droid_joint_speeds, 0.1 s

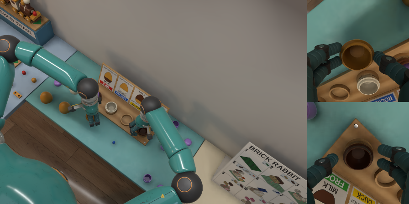R joints 136 63 -97 100 111 -81 -75, 518 -135 58, -1 0 -100, -73 69 0, 58, tips 0 -38 146, 12 37 146, -12 37 146. L joints 136 59 -89 115 -69 82 138, 430 71 69, -1 0 -100, 56 83 0, 45, tips 0 31 146, 12 -31 147, -12 -31 147. Torso joints 358. Base. Camera 102 -298 1216, 42 16 -89, 58 -80 13

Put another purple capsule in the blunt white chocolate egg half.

[0.27, 0.59, -0.11, 0.62, 0.09, -0.05, 0.04, 0.52, 0.000, 0.000, 0.000, 0.000, 0.000, 0.000, 0.000, 0.000, 0.000, 0.05, -0.38, 0.02, -0.59, 0.05, 0.10, -0.18, 0.76, 0.000, 0.000, 0.000, 0.000, 0.000, 0.000, 0.000, 0.000, 0.000, -0.012, 0.000, 0.000, 0.00]
